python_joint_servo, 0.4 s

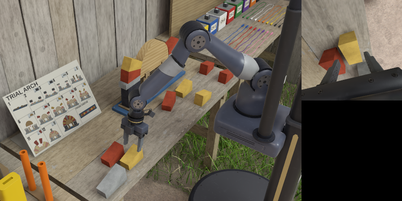R joints -49 60 74 10 38 -48, 401 433 94, 0 17 -98, -100 1 0, 63. Torso joints 528. Base. Camera -348 1350 1197, 47 -66 -59, -81 -59 1
arm.servo_j([-0.857, 1.047, 1.299, 0.182, 0.667, -0.845])
arm.gripper.move(0.063)
torso.move(0.528)
base.move(0.000, 0.000, 0.000)

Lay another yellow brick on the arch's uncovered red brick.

arm.servo_j([-0.868, 1.189, 1.236, 0.201, 0.590, -0.859])
